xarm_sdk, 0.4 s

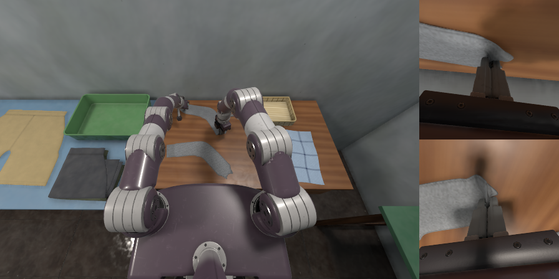R 533 -72 814, 0 1 -100, -89 -45 -1, 5. L 728 165 820, 55 -10 -83, 18 98 0, 5. Base. Head 0 60. Camera 10 1 1640, 49 0 -87, 0 -100 0
right.set_servo_cartesian([533.3, -72.1, 814.3, -179.6, 0.1, -63.0])
right.set_gripper_position(50)
left.set_servo_cartesian([728.1, 165.3, 819.9, 180.0, 34.1, 169.7])
left.set_gripper_position(41)
base.move(0.0, 0.0, 0.0)
head.move(0.0, 60.2)

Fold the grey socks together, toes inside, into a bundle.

right.set_servo_cartesian([530.7, -72.7, 818.2, -179.8, 0.2, -63.1])
right.set_gripper_position(59)
left.set_servo_cartesian([726.3, 164.9, 824.3, 180.1, 33.6, 169.8])
left.set_gripper_position(0)
head.move(-0.1, 60.1)
